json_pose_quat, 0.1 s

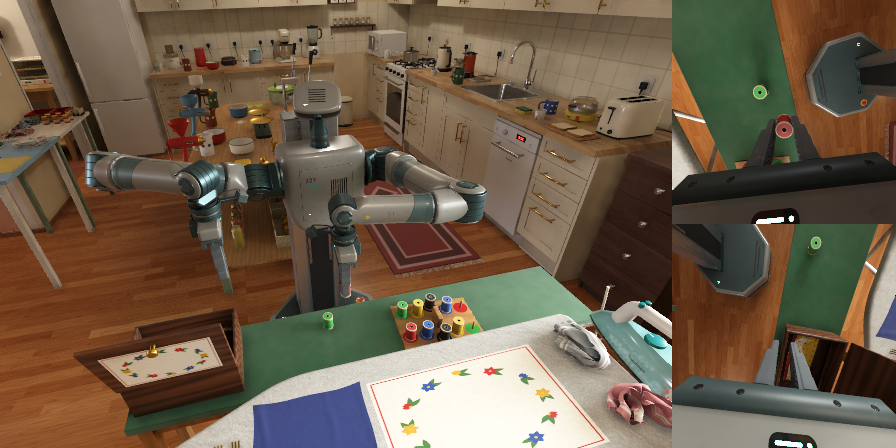R 455 -368 1036, 0 1 -100, 100 1 0, 20. L 470 -47 906, 0 0 -100, -99 13 0, 29. Base. Camera 1237 -273 1633, -81 22 -54, 28 96 -3
{"right": {"position": [0.455, -0.368, 1.036], "rotation": [0.003, -0.702, -0.712, -0.005], "gripper": 0.020}, "left": {"position": [0.470, -0.047, 0.906], "rotation": [0.000, -0.660, 0.751, 0.002], "gripper": 0.029}, "base": [0.000, 0.000, 0.000]}

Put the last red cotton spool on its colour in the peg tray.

{"left": {"position": [0.482, -0.011, 0.907], "rotation": [0.001, -0.660, 0.751, 0.002], "gripper": 0.025}}
